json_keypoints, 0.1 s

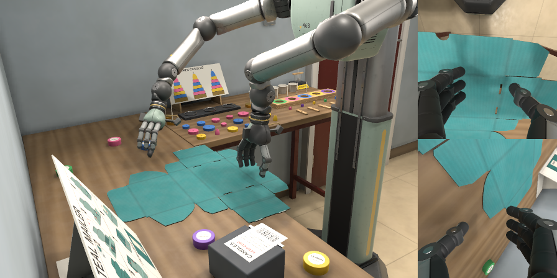R 696 -208 67, 48 51 -72, 32 66 68, 61, tips 0 -40 145, 23 39 147, 0 39 146, -23 39 146. L 444 79 47, 13 1 -99, 3 100 1, 71, tips 0 45 145, 23 -44 146, 0 -43 146, -23 -43 146. Base. Camera 1042 947 566, -42 -83 -37, -88 47 -5
{"right": {"points": [639.0, -269.3, 152.9, 683.2, -234.6, 39.4, 709.3, -181.4, 94.7], "thumb": [0.0, -40.1, 144.7], "index": [23.0, 38.8, 146.6], "middle": [0.0, 38.7, 146.1], "ring": [-23.0, 38.7, 146.1]}, "left": {"points": [429.1, 78.1, 166.3, 445.4, 124.4, 47.8, 443.0, 33.8, 46.7], "thumb": [0.0, 44.9, 144.8], "index": [23.0, -43.6, 146.4], "middle": [0.0, -43.5, 146.3], "ring": [-23.0, -43.5, 146.3]}, "base": [0.0, 0.0, 0.000]}

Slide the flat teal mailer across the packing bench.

{"right": {"points": [653.0, -275.1, 140.5, 698.6, -223.8, 33.3, 728.8, -181.2, 100.1], "thumb": [0.0, -41.6, 144.7], "index": [23.0, 40.1, 146.7], "middle": [0.0, 40.3, 146.1], "ring": [-23.0, 40.3, 146.1]}, "left": {"points": [403.0, 39.6, 159.2, 410.5, 87.3, 39.5, 407.9, -8.1, 39.3], "thumb": [0.0, 48.5, 144.9], "index": [23.0, -45.5, 146.4], "middle": [0.0, -46.6, 146.3], "ring": [-23.0, -46.6, 146.3]}}
